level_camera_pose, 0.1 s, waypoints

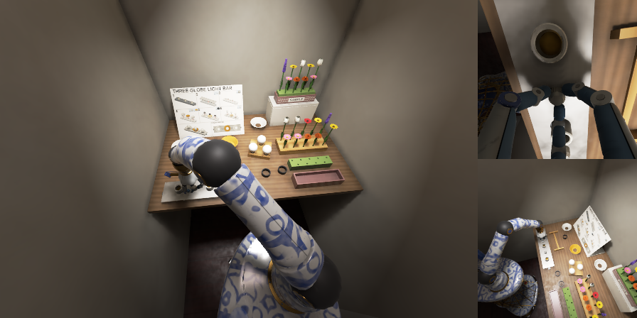R -220 714 382, 0 100 1, 50 -1 87, 23, tips 0 -19 146, 18 6 146, -16 13 146. Base. Camera 754, 0 79 61, 100 0 0
R445679345500600501550499587023t500500500i500500500m500500500 B500500500

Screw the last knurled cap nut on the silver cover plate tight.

R445679345500600501550499587036t500494500i505506500m494502500 B500501500
